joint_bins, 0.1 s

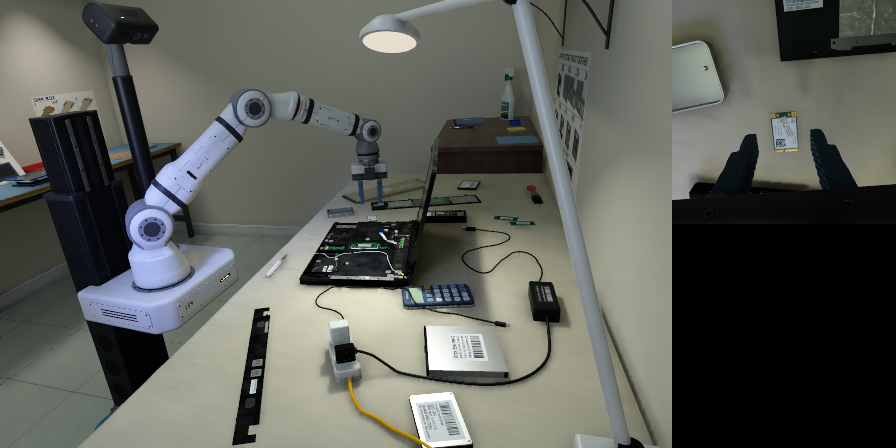R joints -49 45 68 0 67 -62, 492 505 62, 0 0 -100, 93 36 0, 46. Torso joints 325. Base. Camera 962 -798 505, -39 85 -35, 92 39 -9

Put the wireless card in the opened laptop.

128 129 129 128 127 128 106 128 128 128 128
